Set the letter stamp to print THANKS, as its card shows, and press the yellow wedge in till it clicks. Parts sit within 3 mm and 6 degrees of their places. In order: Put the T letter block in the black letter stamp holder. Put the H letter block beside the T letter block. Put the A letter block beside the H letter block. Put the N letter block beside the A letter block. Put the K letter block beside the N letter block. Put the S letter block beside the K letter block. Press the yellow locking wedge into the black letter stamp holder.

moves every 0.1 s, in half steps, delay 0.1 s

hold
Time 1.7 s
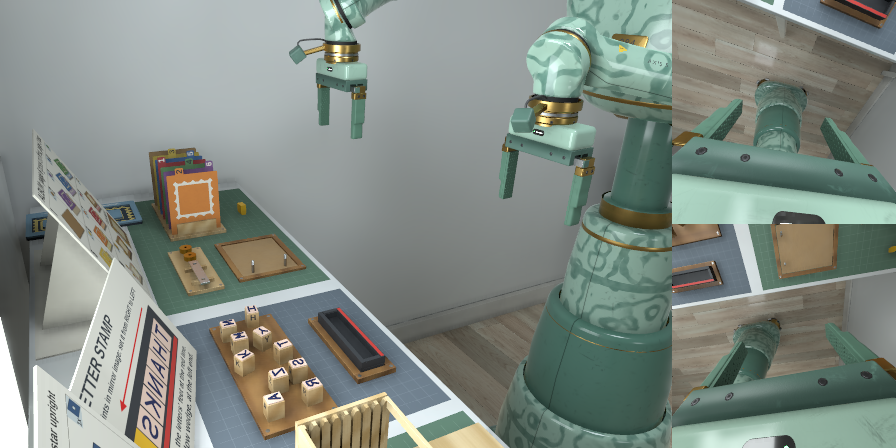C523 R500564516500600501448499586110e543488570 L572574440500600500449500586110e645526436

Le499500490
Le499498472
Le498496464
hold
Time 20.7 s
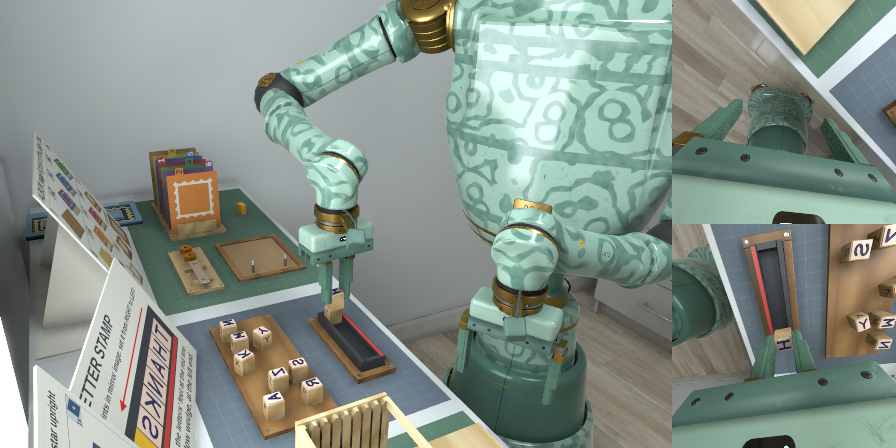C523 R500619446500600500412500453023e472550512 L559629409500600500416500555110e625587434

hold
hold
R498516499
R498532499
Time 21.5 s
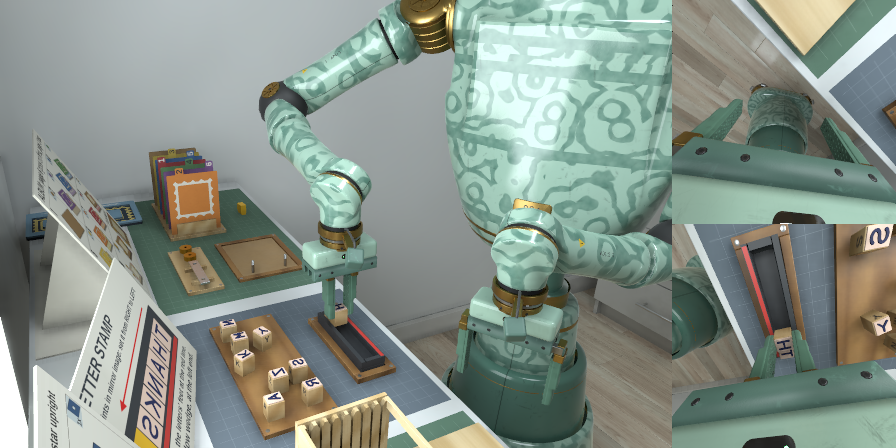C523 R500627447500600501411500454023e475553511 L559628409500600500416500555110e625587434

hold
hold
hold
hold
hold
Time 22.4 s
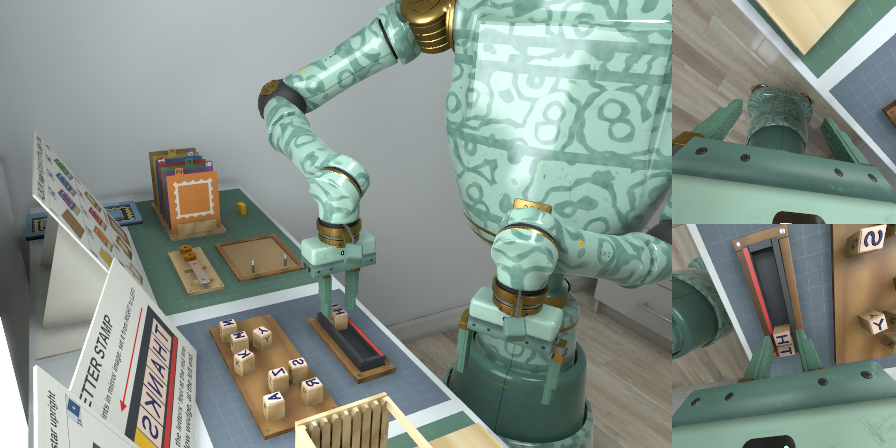C523 R499622445500600500411500454033e473551511 L559628409500600500416500555110e625587434

R467486415
R457494392500502500500
R453498384
R451498383499502502500
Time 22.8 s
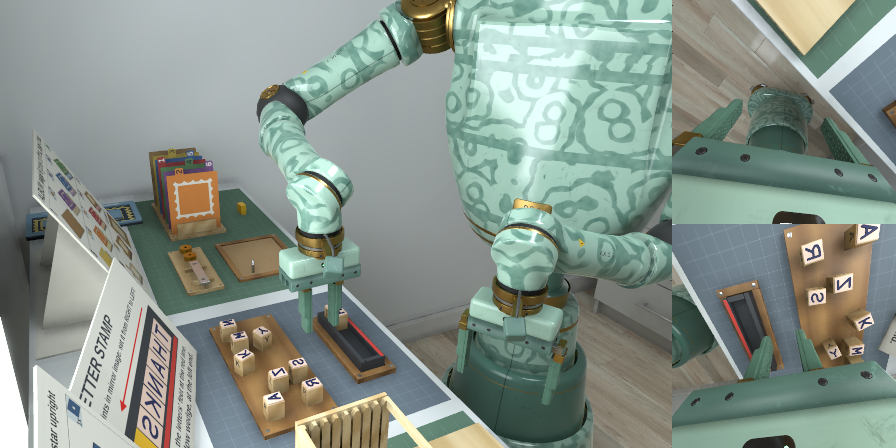C523 R492620427501600501411501455033e475552499 L559629409500600500416500555110e625587434

R450498381498502503500
R453498384
R460504406496502502500
R472510432
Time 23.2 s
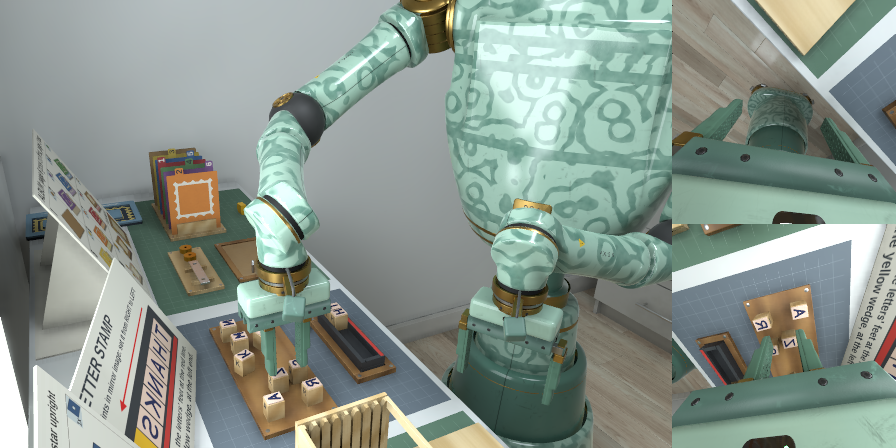C523 R480621401501600501410501456033e485551471 L559629408500600500416500555110e625587434

R484508466
R493502488
hold
hold
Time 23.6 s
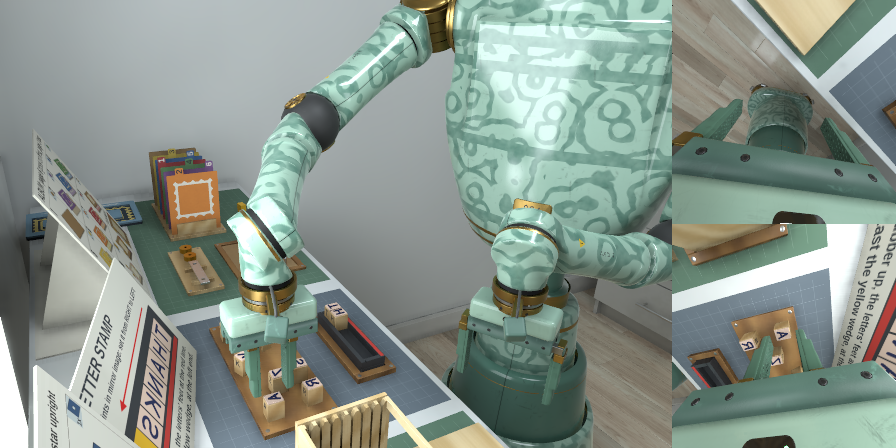C523 R478622396501600500410500457033e488550466 L559629409500600500416500555110e625587434

R503516502
R503532502
R503534502
R502528501
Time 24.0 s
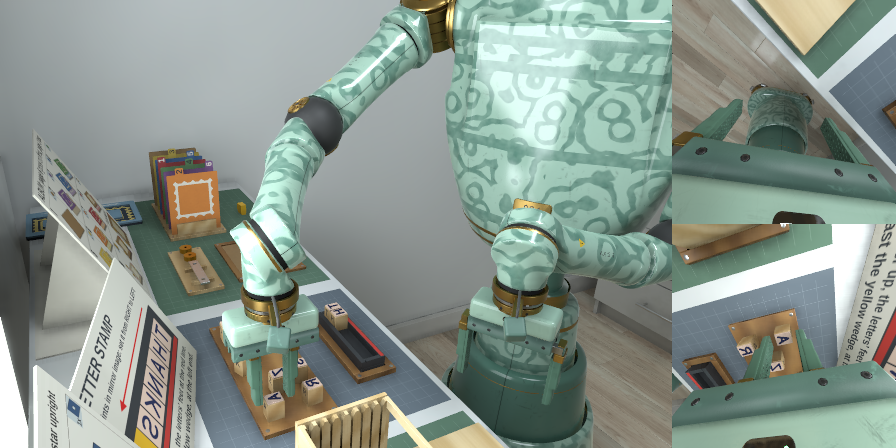C523 R479627397500600500410500457033e491552465 L559629409500600500416500555110e625587434

R500516500
hold
hold
R502498501499500502486
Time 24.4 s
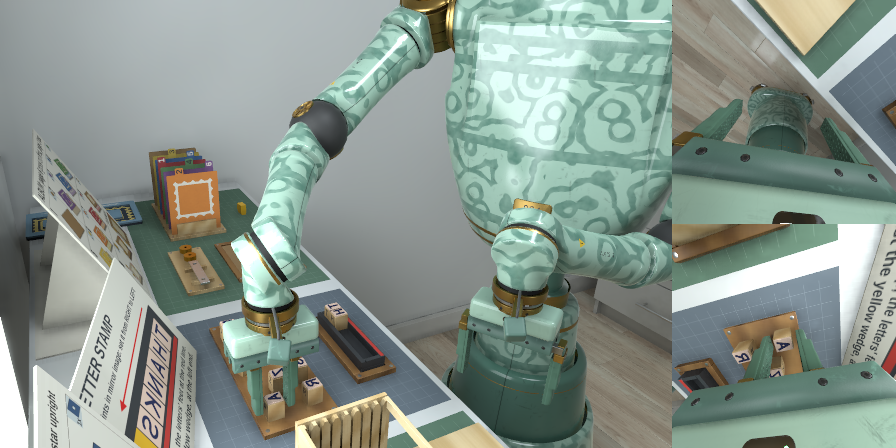C523 R479629396500600500410500457033e492553464 L559628409500600500416500555110e625587434

R502500501
hold
R499502502
R499502502502500501494
hold
